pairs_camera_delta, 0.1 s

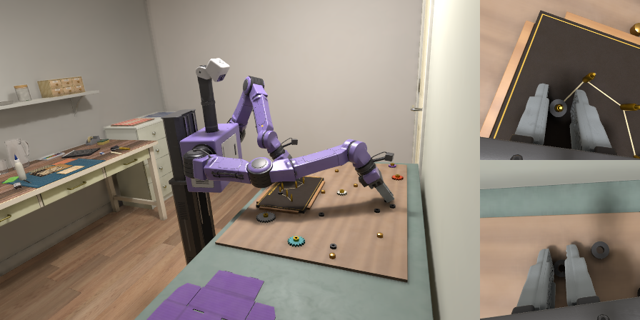R 535 131 1120, 63 77 8, -30 33 -89, 17. L 249 75 1367, 62 78 7, -31 32 -90, 27. Base. Camera 1356, -11 -95 -31

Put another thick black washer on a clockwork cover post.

R: position x=-6 y=-23 z=-4 rotation rx=+0.0 ry=+0.0 rz=+0.1 grip=-17 | L: position x=-2 y=-17 z=-5 grip=+1 | base forward=+0 left=+0 turn_left=+0.0
